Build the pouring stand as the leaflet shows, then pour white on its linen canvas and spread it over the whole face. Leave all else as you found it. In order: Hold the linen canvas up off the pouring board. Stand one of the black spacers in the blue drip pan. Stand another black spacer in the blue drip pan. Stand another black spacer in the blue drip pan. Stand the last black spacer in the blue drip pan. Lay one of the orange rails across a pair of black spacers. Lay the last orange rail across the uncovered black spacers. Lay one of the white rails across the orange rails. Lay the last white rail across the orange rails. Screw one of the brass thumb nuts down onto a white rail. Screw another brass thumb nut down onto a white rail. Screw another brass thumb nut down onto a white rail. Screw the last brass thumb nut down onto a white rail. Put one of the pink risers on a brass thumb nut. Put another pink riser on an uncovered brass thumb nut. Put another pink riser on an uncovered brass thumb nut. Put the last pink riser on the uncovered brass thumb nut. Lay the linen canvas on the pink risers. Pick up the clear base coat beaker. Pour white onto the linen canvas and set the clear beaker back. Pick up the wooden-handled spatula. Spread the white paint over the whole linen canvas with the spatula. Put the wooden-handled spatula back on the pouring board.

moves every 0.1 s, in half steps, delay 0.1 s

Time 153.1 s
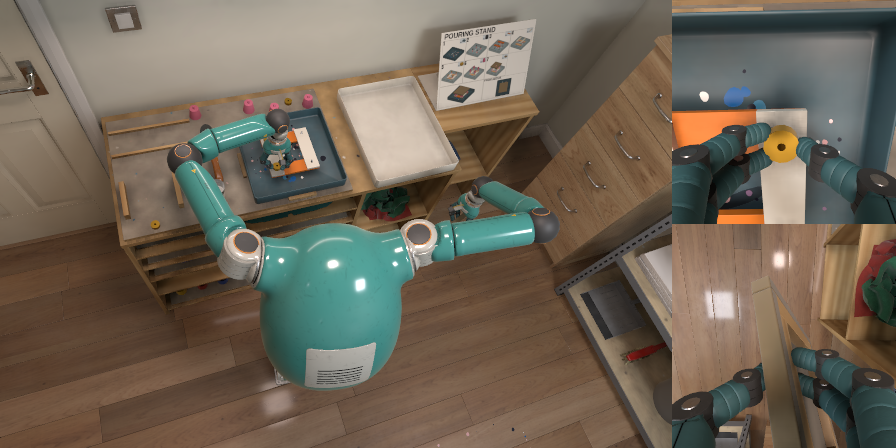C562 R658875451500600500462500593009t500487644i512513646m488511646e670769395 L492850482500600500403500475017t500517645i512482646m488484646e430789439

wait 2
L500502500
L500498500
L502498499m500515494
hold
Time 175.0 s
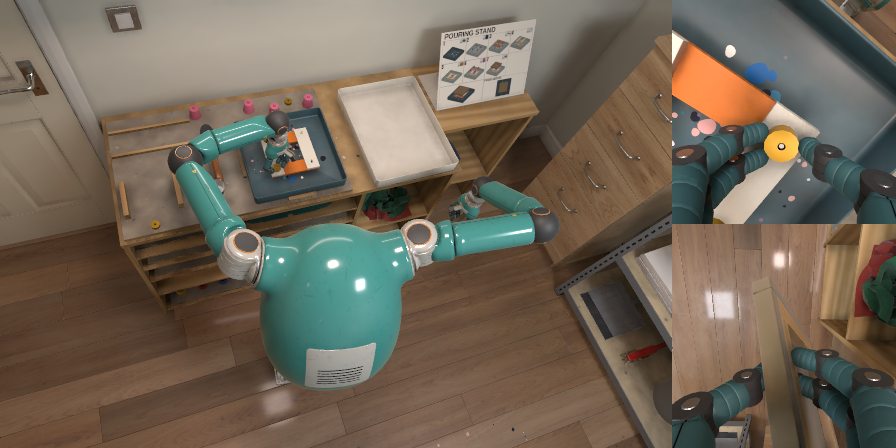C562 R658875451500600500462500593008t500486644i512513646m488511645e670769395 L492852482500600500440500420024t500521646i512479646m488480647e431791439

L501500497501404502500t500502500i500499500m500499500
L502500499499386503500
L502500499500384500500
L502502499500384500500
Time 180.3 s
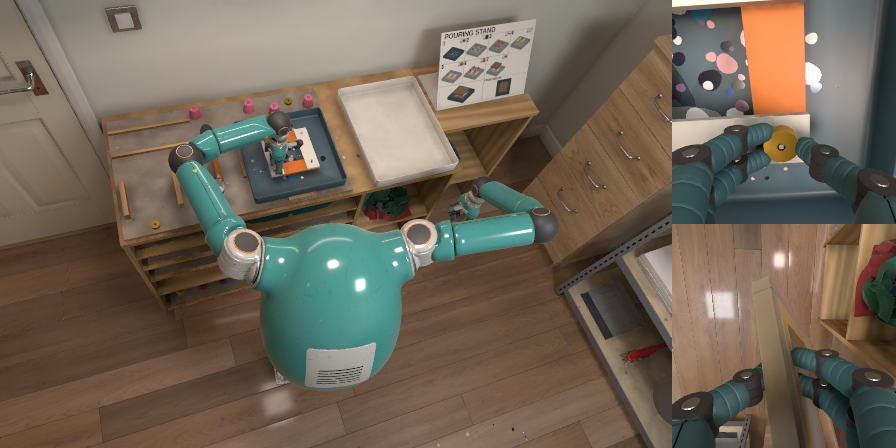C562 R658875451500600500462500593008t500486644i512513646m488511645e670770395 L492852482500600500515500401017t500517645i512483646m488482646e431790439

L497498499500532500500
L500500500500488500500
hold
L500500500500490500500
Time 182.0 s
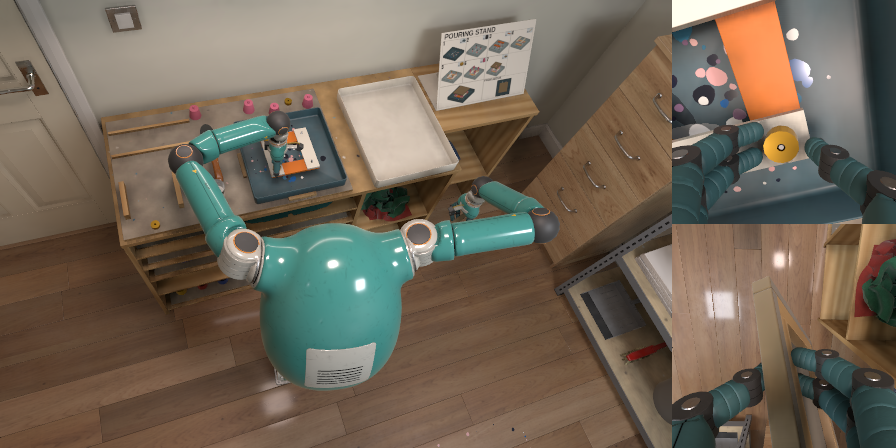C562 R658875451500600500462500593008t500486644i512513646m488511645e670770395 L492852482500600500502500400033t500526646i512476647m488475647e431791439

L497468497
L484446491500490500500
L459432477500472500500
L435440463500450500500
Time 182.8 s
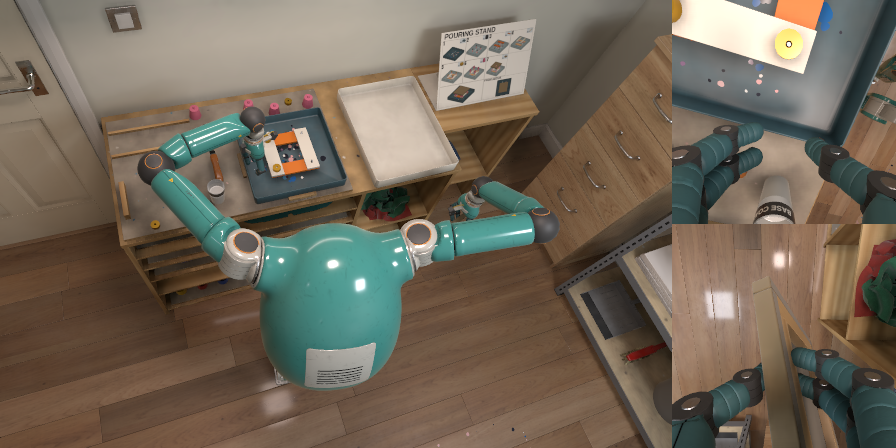C562 R658875451500600500462500593008t500486644i512513646m488511645e670770395 L472838470500600500561500421033t500526646i512476647m488475647e415782426

L406500444500398500500
L406500444498398501500
L407500446498398501500
L407500447498398501500
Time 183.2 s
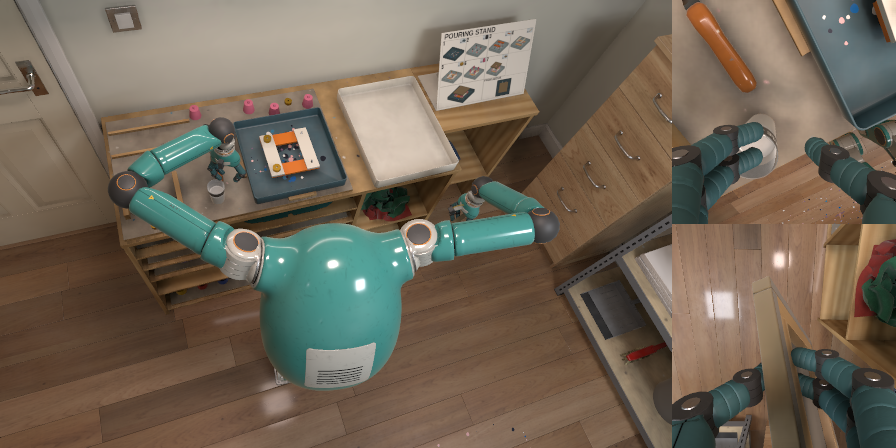C562 R658875451500600500462500593008t500486644i512513646m488511645e670770395 L452838458500600500599500484033t500526646i512476647m488475647e403776405

L409500447499398503500
L412500448499400503500
L412498448500398500500
L410498449500398500500
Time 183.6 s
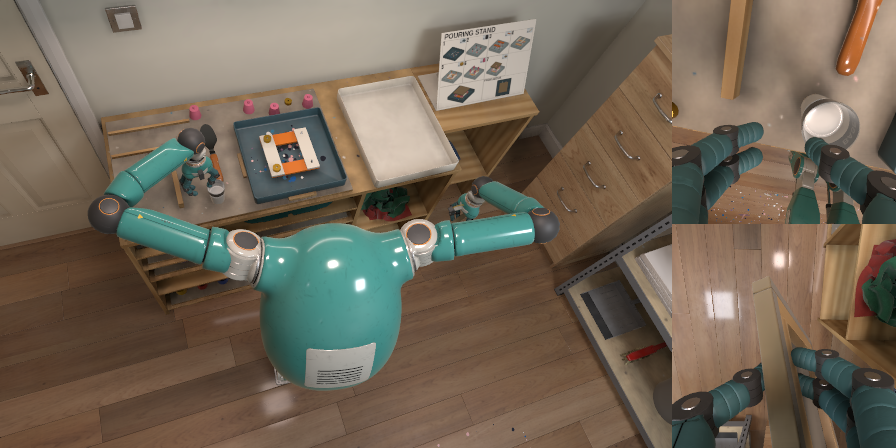C562 R658875451500600500462500593008t500486644i512513646m488511645e670770395 L432838447500600500583500556033t500526646i512476647m488475647e397771384

L410500449501400502500
L413504450499400503500
L418510452498398501500e511480438
L423528454500412500500e509488452
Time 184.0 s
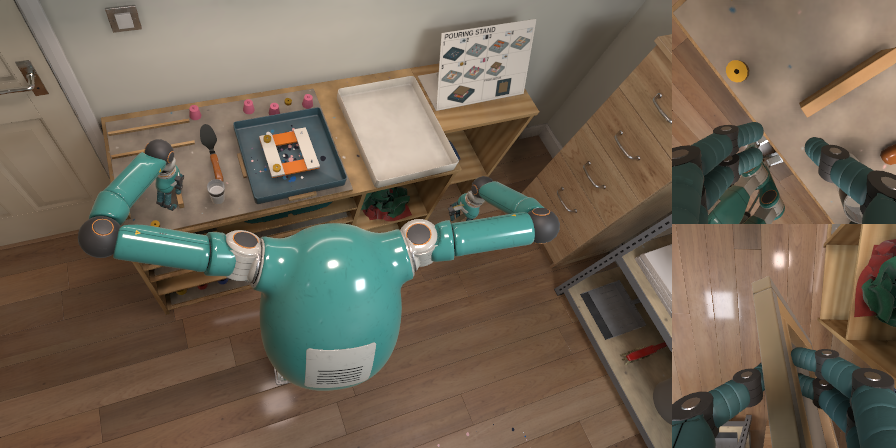C562 R658875451500600500462500593008t500486644i512513646m488511645e670770395 L413838436500600500522500598033t500526646i512476647m488475647e398764366

L429550459500444500500
L439562463498470501500
L458554475499482503500
L475536486501490502500
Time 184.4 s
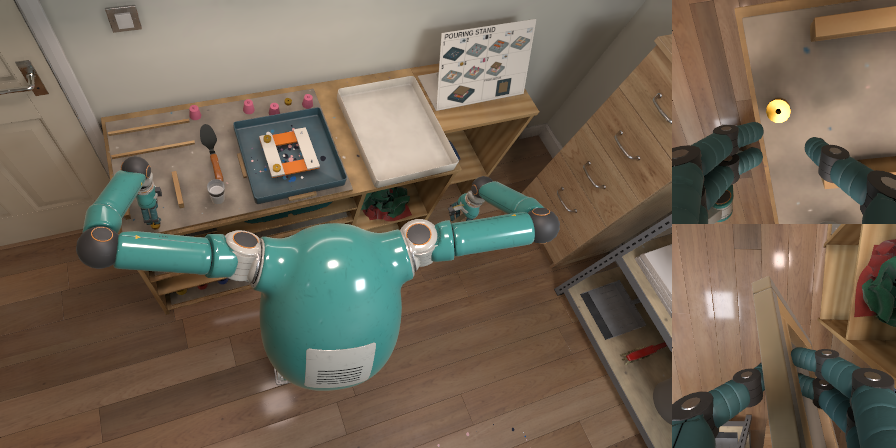C562 R658875451500600500462500593008t500486644i512513646m488511645e670769395 L399849428500600499484501599033t500526646i512476647m488475647e400762359

hold
L497504499
hold
hold
L503514501
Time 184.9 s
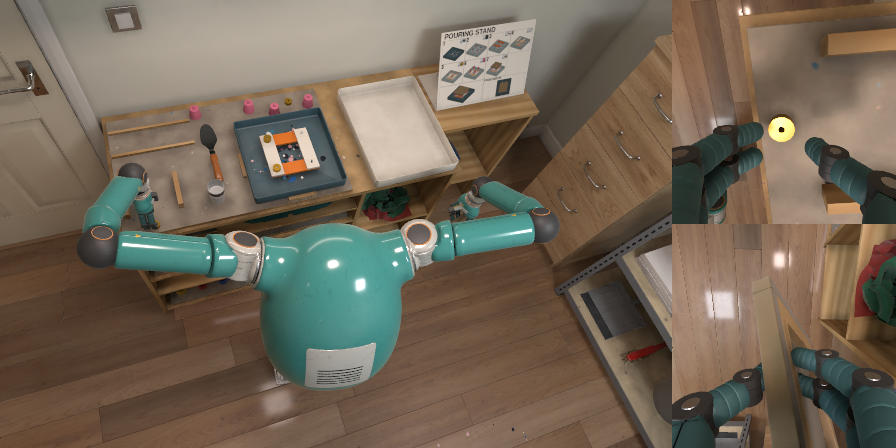C562 R658875451500600500462500593008t500486644i512513646m488511645e670769395 L397852426500600500481500598033t500526646i512476647m488475647e400762359

L504530500
Rt500520490i500482491m500488495 L504542500
L504544500
L502536499
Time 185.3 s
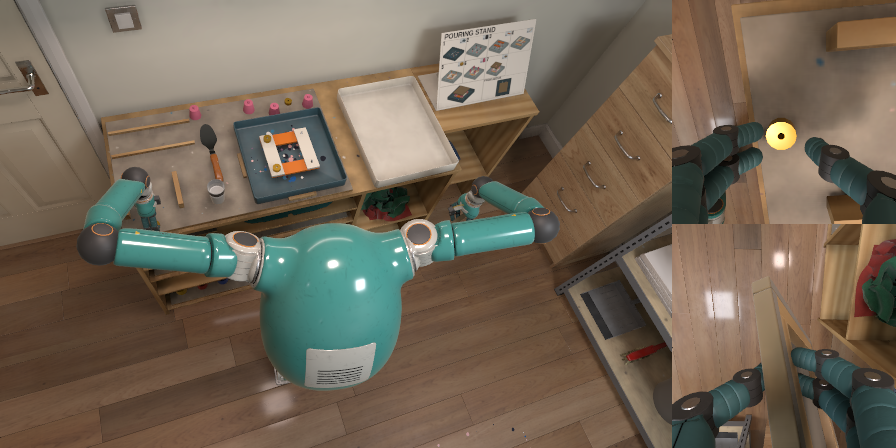C562 R658875451500600500462500593008t500487644i512513645m488511645e670769395 L398859427500600500481500598033t500526646i512476647m488475647e399763361

L500526500
hold
L499504498
Lm500501500
hold
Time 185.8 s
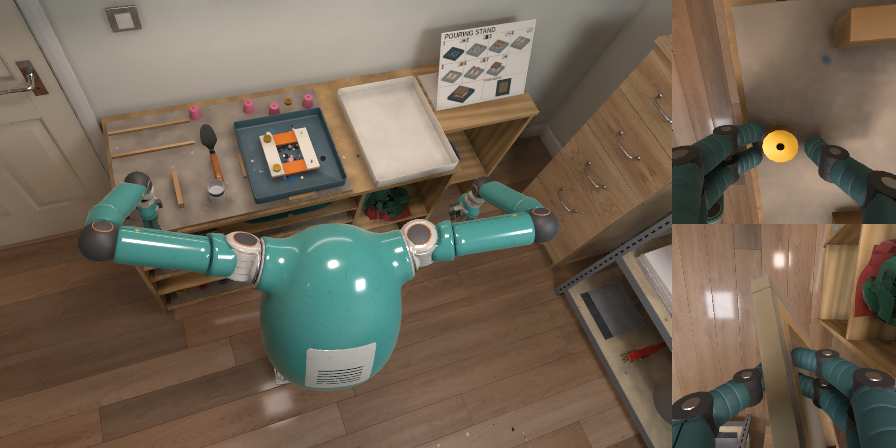C562 R658875451500600500462500593008t500487644i512513645m488511646e670769395 L398863427500600500481500598033t500525646i512476647m488475647e398764364

Lt500496500i500504500m500505500
Lt500495500i500505500
Li500505500m500506500
Lt500494499i500505500
Lt500494499i500505500m500507499
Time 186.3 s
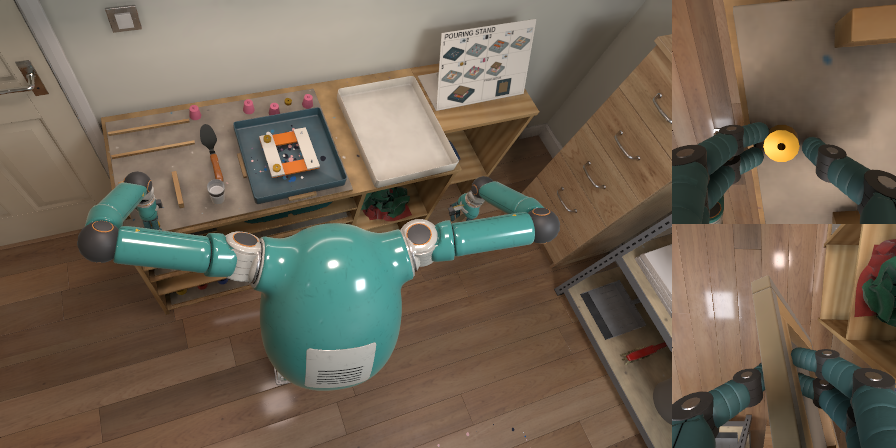C562 R658875451500600500462500593008t500487644i512513645m488511646e670769395 L398863426500600500481500598028t500523646i512480647m488476647e398764364

Lt500494500i500505500
Lt500499500i500501500
Lt500501500m500506500
Lt500498499i500503499m500501500
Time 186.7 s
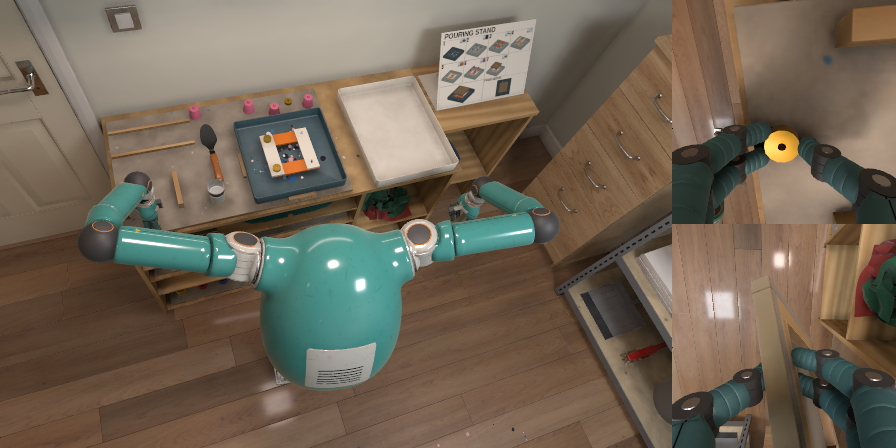C562 R658875451500600500462500593008t500487644i512513645m488511646e670769395 L398863426500600500481500598021t500519646i512482647m488481647e398764364

Lt500492498i500507498m500504499
Lt500486495i500511496m500508497
Lt500482493i500514495m500512495
L500500500
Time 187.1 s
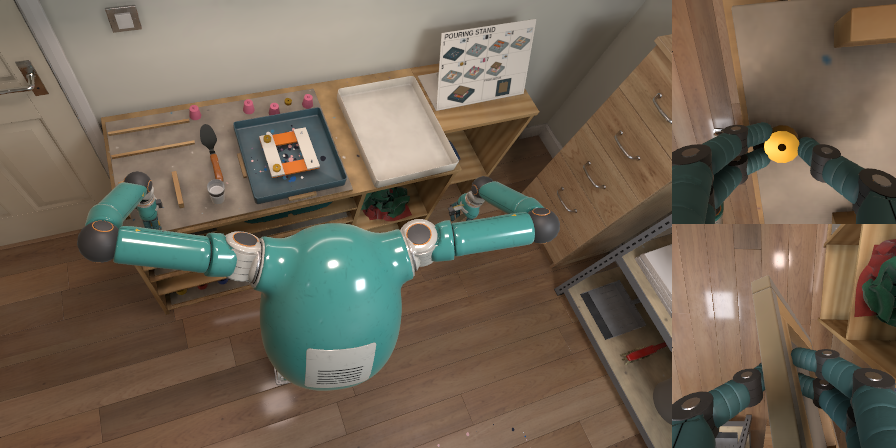C562 R658875451500600500462500593008t500487644i512513645m488511646e670769395 L398863427500600500481500598018t500518645i512483646m488482646e398764364

L504480500
L508456505500498500500
L525426516500494500500
L547408529500490500500
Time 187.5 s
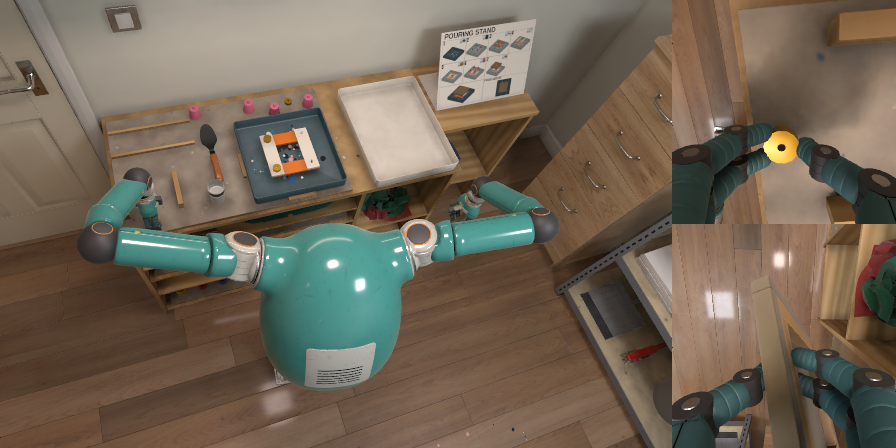C562 R658875451500600500462500593008t500487644i512513645m488511646e670770395 L399857427500600500480500598017t500518645i512483646m488483646e399763362

L568410543500484500500
L584428552500476500500
L595458560500466500500
L604482565500458500500
